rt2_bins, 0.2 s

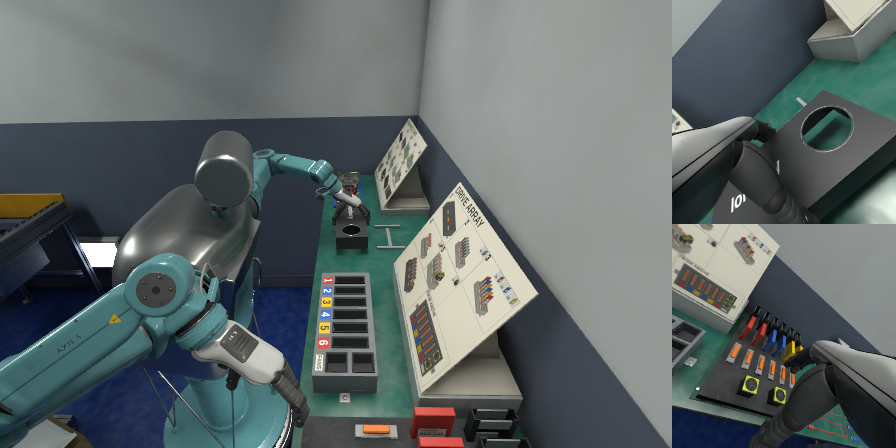R 339 -419 241, 0 0 -100, 94 -35 0, 96, tips 15 -12 123, 21 106 124, 4 106 125. L 467 372 60, 0 0 -100, -100 -2 0, 96, tips 16 14 121, 22 -109 121, 4 -106 125. Base. Camera 463 -702 701, -4 86 -52, 100 3 -3

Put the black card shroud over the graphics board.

0 128 128 128 128 128 128 0 128 128 128 128 128 128 128 128 128 128 137 149 128 128 128 12 128 128 128 128 128 128 128 128 128 128 128 128
